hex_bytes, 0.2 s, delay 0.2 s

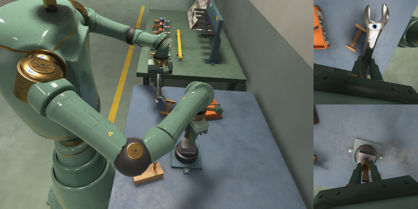R 154 625 538, 1 100 1, 41 0 -91, 23. L 41 619 865, -1 100 0, -100 -1 0, 23. Base. Camera 740, 3 65 76, 100 -5 0

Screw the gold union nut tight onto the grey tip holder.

7F98078017F87FA801A27800800800800800800FEE800800800
